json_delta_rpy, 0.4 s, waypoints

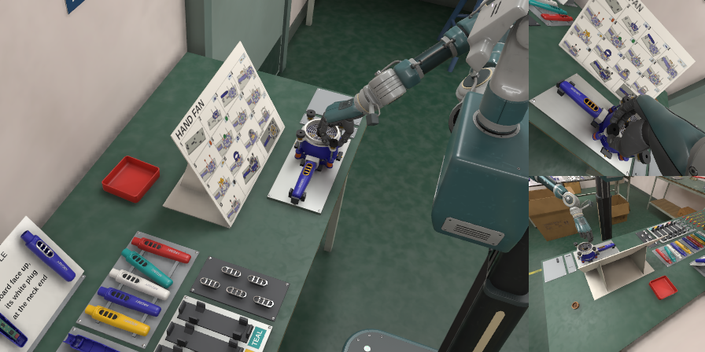R 375 -315 857, 0 -1 -100, 99 10 -1, 18, tips 15 31 124, 24 64 126, 6 63 125, -10 43 56, -22 42 51. Base. Camera 181 906 1963, 21 -66 -72, -94 -35 5

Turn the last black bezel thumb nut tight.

{"arm": {"position": {"x": 0.0, "y": -0.4, "z": 0.6}, "rotation": {"roll": 0.1, "pitch": 0.1, "yaw": -6.0}, "thumb": {"thumb_x": 0.1, "thumb_y": -0.4, "thumb_z": -0.1}, "index": {"index_x": 0.9, "index_y": 0.3, "index_z": -0.1}, "middle": {"middle_x": 0.1, "middle_y": 0.2, "middle_z": -0.3}, "ring": {"ring_x": -0.2, "ring_y": 0.3, "ring_z": -0.2}, "little": {"little_x": 0.8, "little_y": -0.9, "little_z": 0.5}}, "base": {"forward": 0.1, "left": 0.2, "turn_left": 0.0}}
